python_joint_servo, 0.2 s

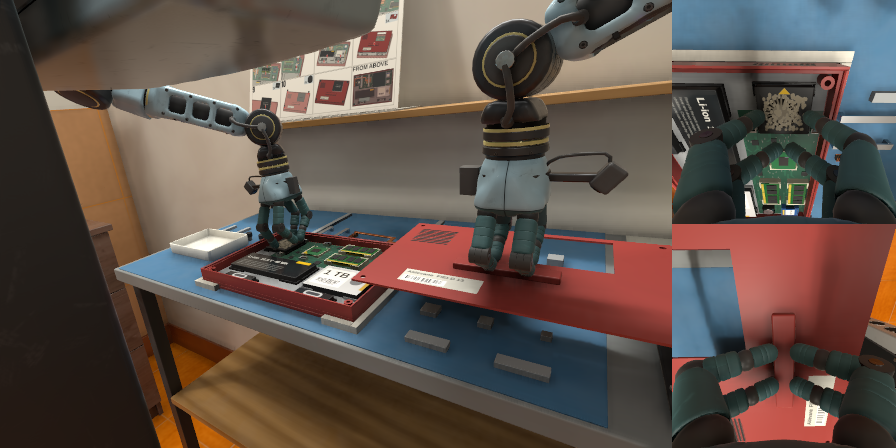R joints 86 56 -126 134 -121 65 86, 287 -181 877, 0 1 -100, -100 0 0, 9, tips 19 -13 108, 19 13 109, -19 13 109, -19 -13 109. L joints 52 63 -85 110 -113 64 50, 383 244 838, -1 -11 -99, 100 0 -1, 38, tips 18 27 130, 19 -27 131, -19 -9 126, -19 9 126. Torso joints 781. Base. Camera -114 -250 1073, 76 57 -30, 57 -81 -11
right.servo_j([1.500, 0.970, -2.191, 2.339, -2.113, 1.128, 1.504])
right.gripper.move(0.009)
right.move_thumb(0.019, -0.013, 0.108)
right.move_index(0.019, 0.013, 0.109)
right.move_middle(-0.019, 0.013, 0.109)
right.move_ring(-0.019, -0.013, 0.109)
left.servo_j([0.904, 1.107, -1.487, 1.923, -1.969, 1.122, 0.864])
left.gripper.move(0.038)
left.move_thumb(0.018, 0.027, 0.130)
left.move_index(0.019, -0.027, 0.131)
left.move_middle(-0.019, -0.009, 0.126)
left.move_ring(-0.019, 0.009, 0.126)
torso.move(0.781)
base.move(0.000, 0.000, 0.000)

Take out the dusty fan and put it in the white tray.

right.servo_j([1.501, 0.972, -2.191, 2.342, -2.115, 1.129, 1.505])
right.gripper.move(0.000)
right.move_thumb(0.019, 0.003, 0.093)
right.move_index(0.019, -0.009, 0.088)
right.move_middle(-0.019, -0.009, 0.086)
right.move_ring(-0.019, 0.009, 0.084)
left.servo_j([0.905, 1.111, -1.485, 1.926, -1.965, 1.124, 0.863])
left.gripper.move(0.023)
left.move_thumb(0.018, 0.012, 0.126)
left.move_index(0.019, -0.004, 0.124)
left.move_middle(-0.019, -0.005, 0.125)
left.move_ring(-0.019, 0.005, 0.125)
